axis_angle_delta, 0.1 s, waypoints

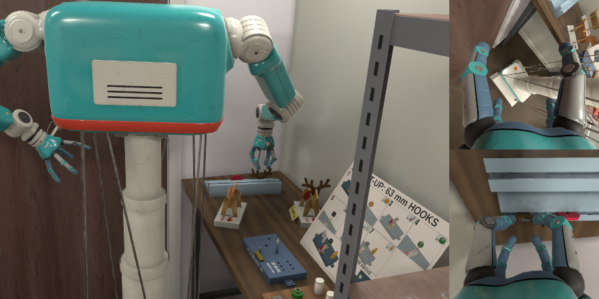R 488 -405 865, 1 1 -100, 60 80 1, 41, tips 0 -27 123, 27 0 123, 0 28 123, -28 0 123. L 254 267 944, 23 -68 -70, 25 -66 71, 126, tips 0 73 123, 73 0 123, 0 -73 123, -73 0 123. Base. Camera -1166 -149 1519, 94 -6 -34, -5 -100 4

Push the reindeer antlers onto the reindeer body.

right position: 0.0 0.0 -0.7; rotation: 0.02 -0.83 -0.55 0.6; gripper: 3.7; thumb: 0.0 0.2 0.0; index: -0.3 0.0 0.0; middle: 0.0 -0.3 0.0; ring: 0.3 0.0 0.0
left position: 0.0 0.0 0.0
base: 0.0 0.0 0.0
